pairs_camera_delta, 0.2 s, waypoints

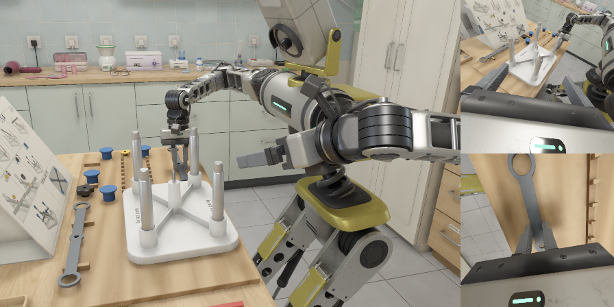R -159 39 1252, 2 97 22, -97 8 -25, 21. L 68 -1 658, -61 13 78, 75 -22 62, 110. Base. Camera 507, 2 -94 -35

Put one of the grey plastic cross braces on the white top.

R: position x=+1 y=-10 z=-5 rotation rx=+0.1 ry=+0.0 rz=-0.1 grip=-21 | L: position x=+0 y=+0 z=+0 | base forward=+0 left=+0 turn_left=+0.0
